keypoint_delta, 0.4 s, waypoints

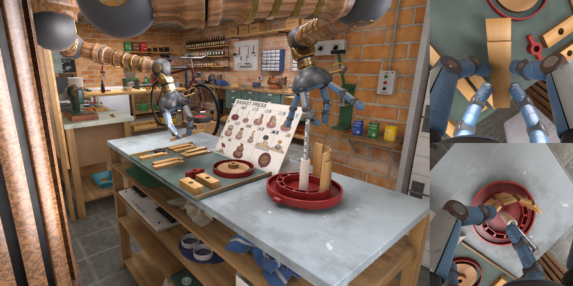R 355 187 949, 24 94 -24, -78 4 -62, 27, tips 0 -23 179, 139 0 163, 0 23 179, -138 0 165. L -136 279 1170, 30 94 -17, 72 -34 -61, 38, tips 0 29 177, 29 -4 177, 4 -28 176, -28 3 176. Base. Camera 439, 0 27 96, 100 2 0

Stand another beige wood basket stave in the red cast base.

R450408474490498589520512557t500500500i506500495m500501500r492500494 L563466454529460468583467463t501490495i488514494m486511495r512487494 B500500500
